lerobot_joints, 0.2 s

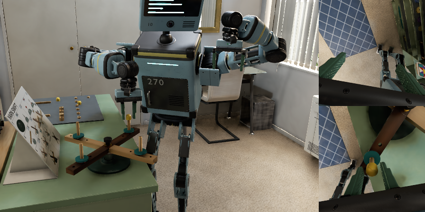R joints 123 15 -98 82 -80 86 33, 534 -44 163, 1 0 -100, 53 -85 0, 36. L joints 165 71 -102 119 -55 114 -126, 320 351 368, 0 -1 -100, 0 -100 1, 110. Torso joints 442. Base. Camera 1750 451 643, -91 -27 -31, -28 96 1
{"right_j1.pos": 122.9, "right_j2.pos": 15.3, "right_j3.pos": -97.6, "right_j4.pos": 81.6, "right_j5.pos": -79.9, "right_j6.pos": 86.3, "right_j7.pos": 33.1, "right_grip.pos": 33, "left_j1.pos": 165.4, "left_j2.pos": 71.1, "left_j3.pos": -101.5, "left_j4.pos": 118.8, "left_j5.pos": -54.6, "left_j6.pos": 114.4, "left_j7.pos": -126.2, "left_grip.pos": 100, "t1.pos": 441.9, "forward.pos": 0.0, "left.pos": 0.0, "turn_left.pos": 0.0}

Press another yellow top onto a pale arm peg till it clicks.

{"right_j1.pos": 123.2, "right_j2.pos": 15.3, "right_j3.pos": -97.4, "right_j4.pos": 81.5, "right_j5.pos": -79.7, "right_j6.pos": 86.7, "right_j7.pos": 33.0, "right_grip.pos": 33, "left_j1.pos": 165.4, "left_j2.pos": 71.1, "left_j3.pos": -101.5, "left_j4.pos": 118.8, "left_j5.pos": -54.6, "left_j6.pos": 114.4, "left_j7.pos": -126.2, "left_grip.pos": 100, "t1.pos": 441.9, "forward.pos": 0.1, "left.pos": 0.1, "turn_left.pos": 0.0}
